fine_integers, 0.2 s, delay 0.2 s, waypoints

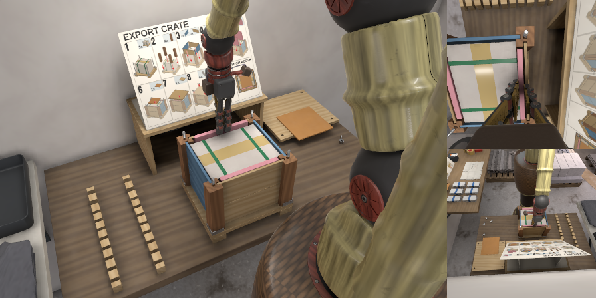R 616 -209 242, 0 -1 -100, 96 -29 0, 12. Base. Camera -40 346 917, 57 -48 -67, -67 -75 -3
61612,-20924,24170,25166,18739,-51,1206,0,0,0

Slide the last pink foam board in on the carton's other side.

61602,-20914,24189,25054,18856,65,2016,-27,24,-5
